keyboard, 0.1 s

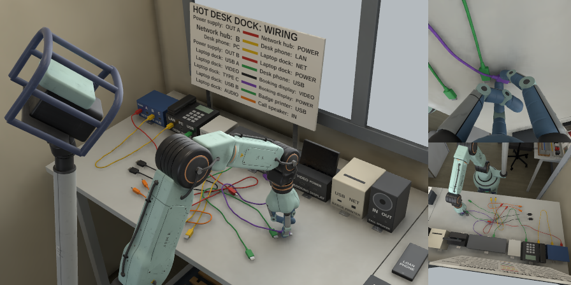R 125 1161 1170, 1 100 -9, 96 -4 -29, 19, tips 0 29 102, 11 3 149, -12 5 149. Base. Camera 1179, -4 58 81, 100 7 0

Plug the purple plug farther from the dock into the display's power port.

> a2 r3 q1
